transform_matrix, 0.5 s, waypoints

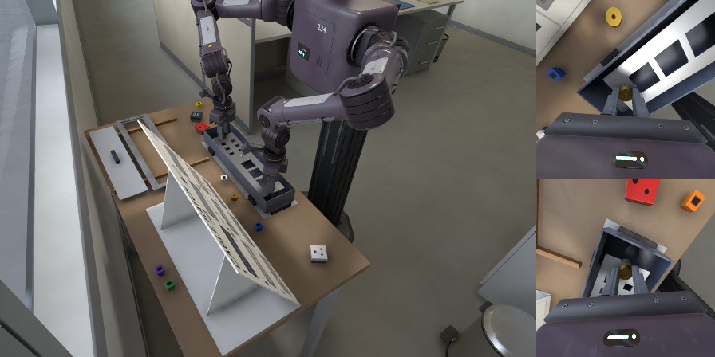R 364 -178 59, 0 -1 -100, -87 -49 0, 23. L 363 150 59, 0 0 -100, -68 -73 0, 23. Base. Camera 840 774 830, -43 -58 -69, -83 55 6
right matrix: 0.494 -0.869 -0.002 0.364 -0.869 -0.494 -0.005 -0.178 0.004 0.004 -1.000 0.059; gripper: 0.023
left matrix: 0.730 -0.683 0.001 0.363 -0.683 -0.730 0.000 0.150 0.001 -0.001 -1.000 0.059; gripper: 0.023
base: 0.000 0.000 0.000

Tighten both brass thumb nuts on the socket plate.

right matrix: -0.542 -0.840 -0.001 0.363 -0.840 0.542 -0.005 -0.177 0.005 -0.002 -1.000 0.057; gripper: 0.017
left matrix: -0.328 -0.945 0.000 0.362 -0.945 0.328 -0.001 0.151 0.001 0.000 -1.000 0.059; gripper: 0.017
